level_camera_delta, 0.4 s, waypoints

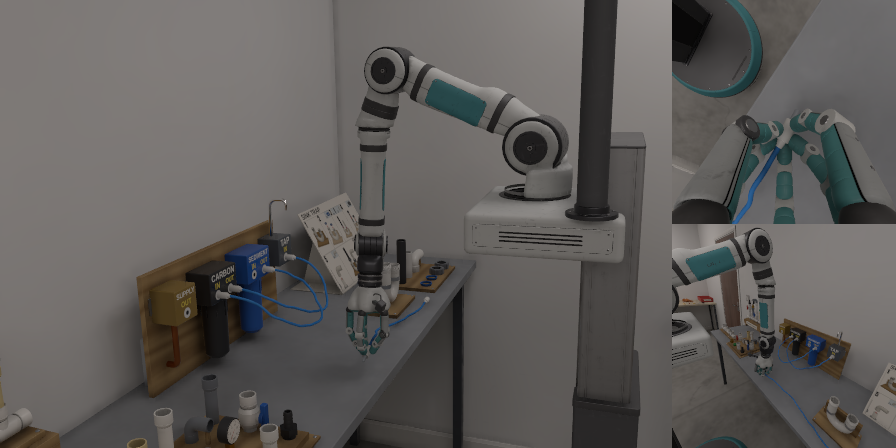R 52 646 1515, -7 98 -16, -75 6 66, 11, tips 0 -15 146, 23 -7 146, 7 11 146, -7 11 146, -13 -6 146. Base. Camera 711, -1 22 98, 100 4 0

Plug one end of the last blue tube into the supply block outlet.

R496490498500508501489t500519488i474508484m484477480r515478481l525510481 B501500500
